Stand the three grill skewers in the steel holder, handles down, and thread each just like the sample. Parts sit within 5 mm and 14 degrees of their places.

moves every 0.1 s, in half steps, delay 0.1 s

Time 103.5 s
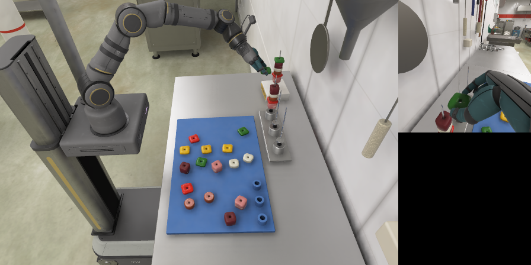C545 R545634461568573499499500400018t514521605i512566605m506537556e438585465

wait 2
R523502498
R545502499
R558508499
R555512500t500505499i501494500m500500501
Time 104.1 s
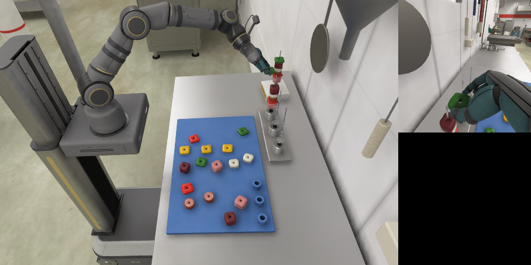C545 R550634461568573499499500400018t514521605i512566605m506537556e441588465

R537516500500500500500t499506498i501493499
R518520500t500507498i501492499m500500499
R503524500t500508498i501492499m500500498
R498532499t500506499i500495499
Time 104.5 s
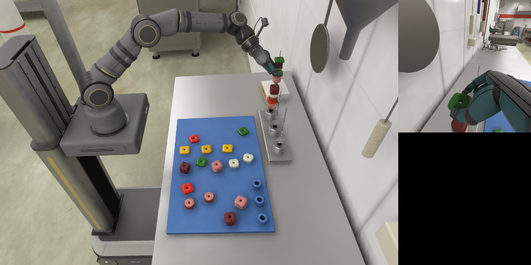C545 R556638461568574499499500400018t513521604i512565605m506537556e448595466

R500552497t500504499i500497499m499500500
R500568497m500500501
R500564497i501496500m500500502
R498544499
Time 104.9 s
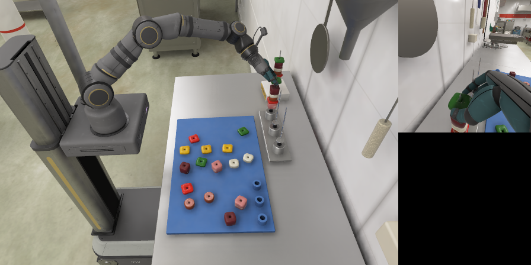C545 R556647461568573499499500400018t513521604i512566605m505537555e448597466

hold
hold
hold
hold
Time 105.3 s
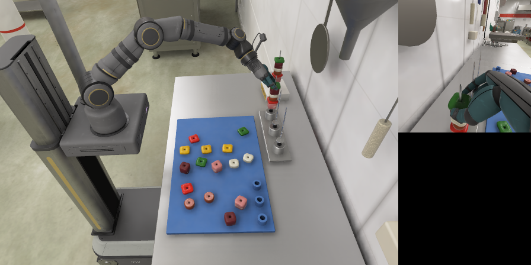C545 R556651461568573499499500400018t513521604i513566605m505537557e449598467

R501500498
Rt500503500i500497500
Rt500501500i500499500
R500502497t500499500i500501500
Rt500499500i500501500
Rt500498500i500502500
Rt500497500i500503500
Rt500492500i500506500m500500501
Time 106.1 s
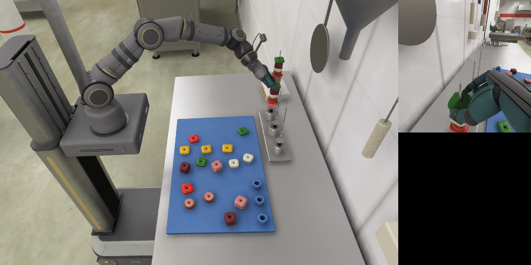C545 R556651461568573499499500400021t513519604i513567605m505537557e449598467

R498498499t500490500i500504500m500499503
R493498499i500501500m500499504
R467496498500502500500t499495500m500500504
R441496492500504500500m500500503
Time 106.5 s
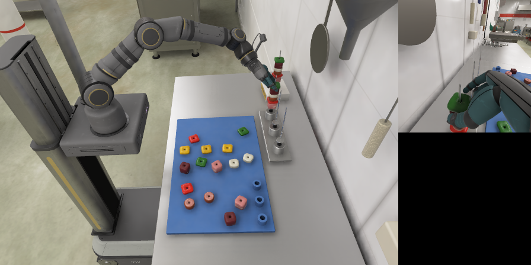C545 R555651461568573499499500400031t513510604i513572605m505536559e449598467

R418504476500516500500e451448508
R411518454500528500500
R412532436500540500500
R417540425499546502500
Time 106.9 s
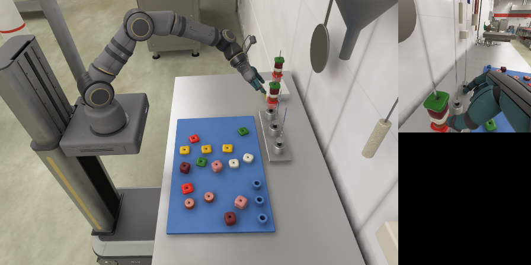C545 R543652458568573494491500400033t513508604i513571605m505536562e442590468

R421544420499550502500
R424544420499550502500
R425544421500550500500
R425544421500550500500
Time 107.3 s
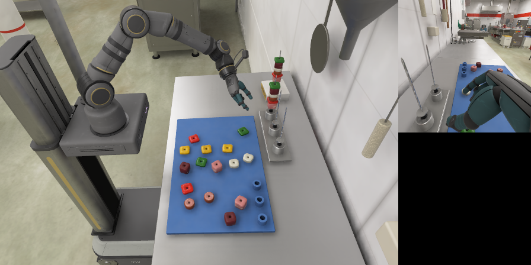C545 R529659444564573475464500407033t513508604i513571605m505536562e440588468

R424544420502550501500
R424542420500550503500e512510495
R425542421500548503500
R425542421499548502500
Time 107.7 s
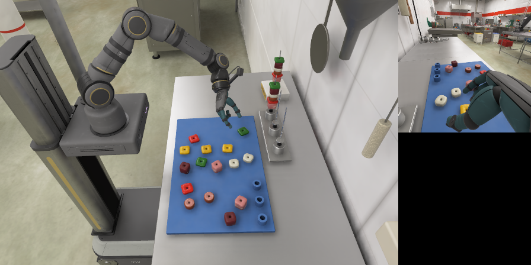C545 R515667430554573458438500422033t513508604i513571605m505536562e442589466

R427544420500548500500
R428542424500548500500
R437538431500542500500
R449530446500534500500
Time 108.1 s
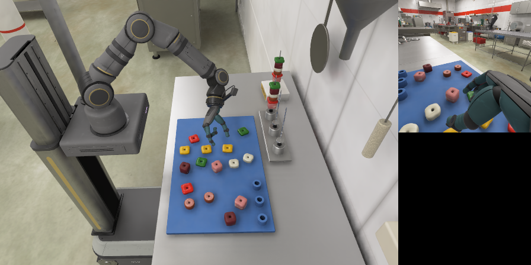C545 R502675415539573444418500443033t513508604i513571605m505536562e445592464

R469518466500522500500
hold
R497500495
hold
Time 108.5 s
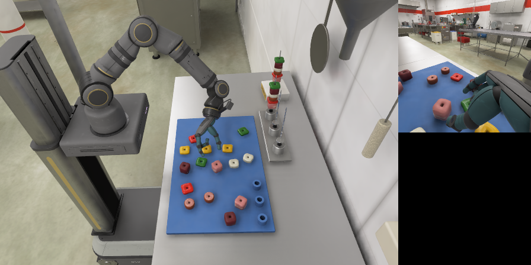C545 R495679408530573438410500457033t513508604i513571605m505536562e448593461

hold
hold
hold
R502500501
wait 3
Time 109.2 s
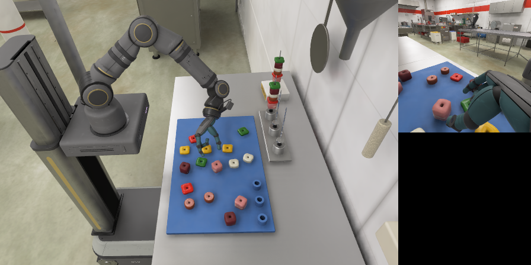C545 R495679408530573438410500457033t513508604i513571605m505536562e448593461

hold
R506510481500496500500t500505500i500496500
R513520463502494501500
R519534453502492501500t500505500i500495500
R519540456500492500500t500502500i500498500
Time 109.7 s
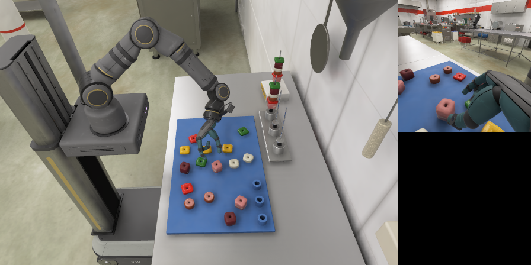C545 R496681405531573439411500455028t513512605i513568606m505536562e449594460

R514540468t500506499i500494499m500500499
R509536477500496500500t500501500i500498500m500500501
R505524488t500505499i500494499m500500499
Rt500498500i500501500m500500501
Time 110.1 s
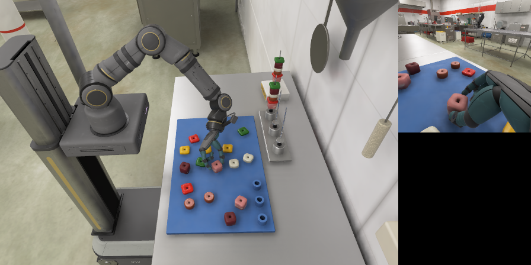C545 R499688399532573440412500452022t513515604i513564605m505536562e453600458

Ri500502500
hold
hold
Rt500502500i500497500
Rt500505500i500495500
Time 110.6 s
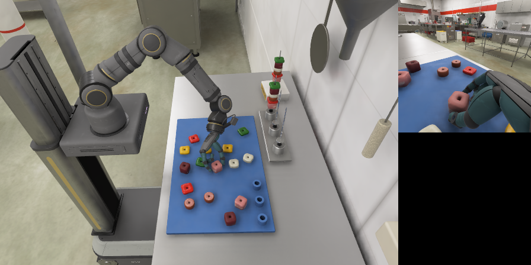C545 R499689399533573441412500452024t513514604i513565605m505536563e454600458

hold
Rt500504500i500496500
Rt500503500i500496500
Rt500501500i500498500
Rt501505499i501495499m500500498
Rt501507499i501493499m500500497
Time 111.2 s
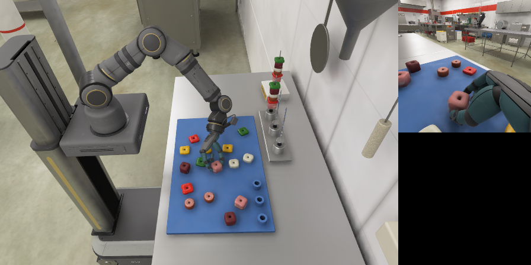C545 R499689399533573441412500452017t513519604i513559605m505536562e454600458

R501496498
R504472501500498500500t500508499i501492499m500500497e489486507
R509444505500494500500i501492498m500500497
R526424522500482500500t500509498
R544418537500470500500m500500497
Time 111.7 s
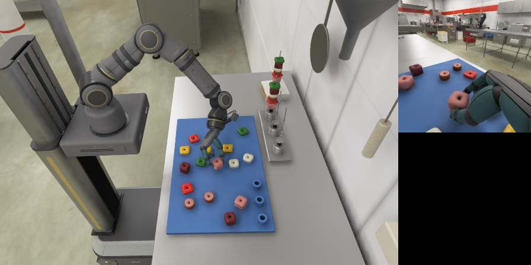C545 R500683400534574441414500450016t513519604i513558605m506537558e452598459

R558420549500460500500
R564424554500456500500
R566426556500456500500t501508499m500500498
R567426554500456500500
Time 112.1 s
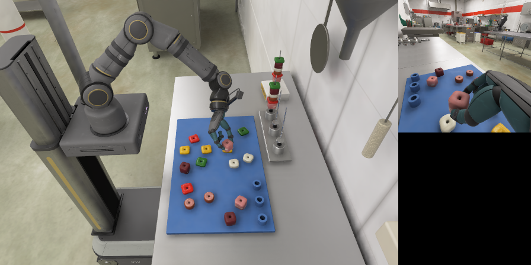C545 R510669409546574451428500431015t513520604i513559605m506537556e445590460

R567426554500454500500
R567426554501454498500m500501498
R567426554500454497500
R567426554500454497500
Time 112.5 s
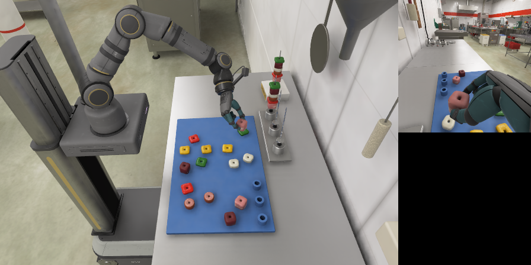C545 R522656419558574466449500414016t513520605i513559605m506537553e440585460

R569426555500454500500
R569426555500454500500e486488498
R568426552500454500500
R567428551501456498500
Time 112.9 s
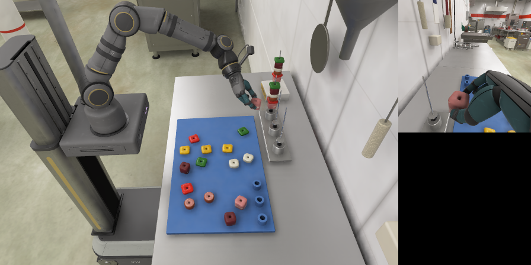C545 R534643429565574483475500403016t513520605i513559605m506538553e436582459

R558436543501462498500
R546450536500470500500
R527468520498482499500
hold
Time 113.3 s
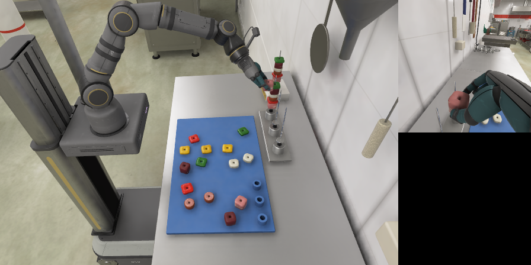C545 R544633438567574497496500400016t513520605i513559605m506538553e436581458

R504496501
R501500498501498498500
hold
hold
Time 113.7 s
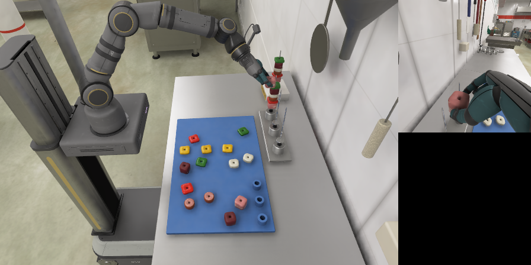C545 R545632439568573499499500400016t513520605i513559605m506538553e436581457

hold
R521502497
R542504496
R558510497
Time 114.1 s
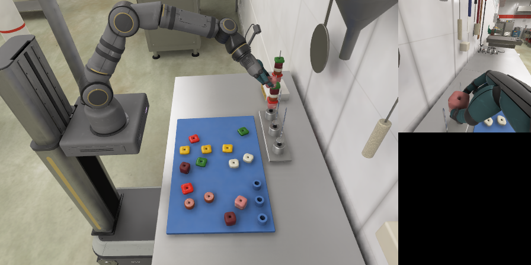C545 R547632438568573499499500400016t513520605i513559605m506538553e436581457

R555514497
R535518496
R518520497500500500500
R504524498
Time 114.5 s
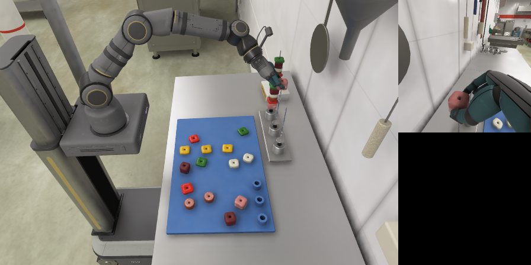C545 R555635438568573499499500400016t513520605i513559605m506538553e444588457

R500532500
R498552499
R498572499
R501586498e516526519
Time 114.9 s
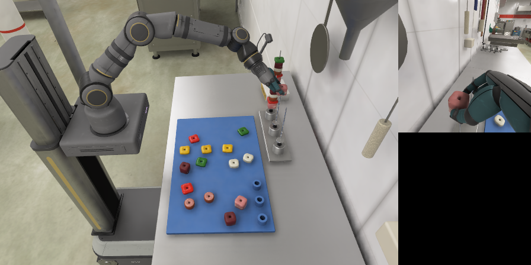C545 R555642438568573499499500400016t513520605i513559605m506538553e446590458

R500590497
R500592497
R498592499
R498592499
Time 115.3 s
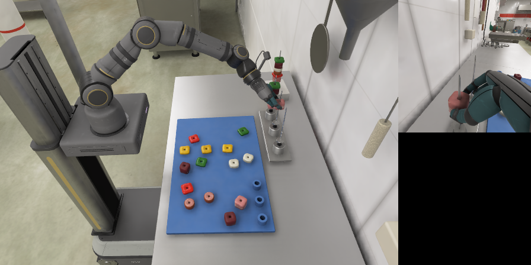C545 R556658438568573499499500400016t513520605i513559605m506538553e449595461

R498588499
R498568499
R498544499
R498520499
